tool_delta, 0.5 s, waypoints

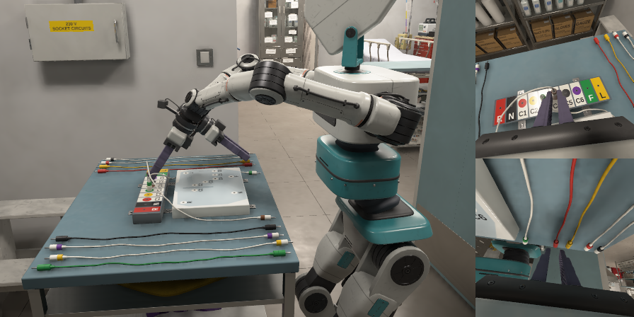R 20 480 1441, 77 64 6, -8 -1 100, 23. L -260 449 1193, -56 83 0, 0 0 100, 13. Base. Camera 523, 0 32 95, 100 2 0

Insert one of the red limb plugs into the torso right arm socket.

R513500512500501499500 L498500499502499501487 B500500500
